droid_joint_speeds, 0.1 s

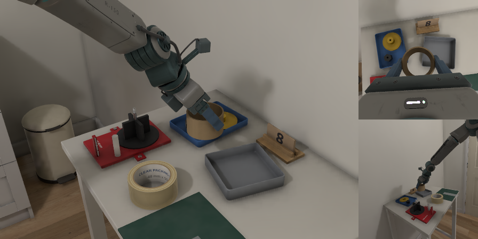R joints 38 29 35 111 -60 17 51, 643 -94 987, 56 -8 -83, -14 -99 0, 80. Torso joints 519. Base. Camera 159 -698 1457, 48 70 -53, 81 -58 -4

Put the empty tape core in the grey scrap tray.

[0.13, 0.37, -0.06, -0.50, 0.19, 0.21, -0.26, 0.29, 0.003, 0.000, 0.000, 0.00]
